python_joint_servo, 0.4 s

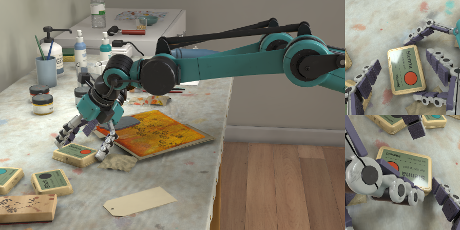R joints 2 77 104 46 66 -69, 903 -35 10, 42 64 -64, 84 -54 0, 111. L joints -9 70 98 18 54 -30, 917 -27 59, 53 -34 -77, -54 -84 0, 91. Torso joints 97. Camera 608 1341 608, 4 -94 -34, -100 -4 -1
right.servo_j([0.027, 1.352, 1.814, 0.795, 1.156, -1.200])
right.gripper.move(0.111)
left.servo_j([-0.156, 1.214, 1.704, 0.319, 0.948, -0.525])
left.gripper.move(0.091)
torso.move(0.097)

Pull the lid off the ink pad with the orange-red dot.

right.servo_j([0.027, 1.360, 1.812, 0.795, 1.157, -1.199])
right.gripper.move(0.098)
left.servo_j([-0.156, 1.220, 1.724, 0.318, 0.949, -0.524])
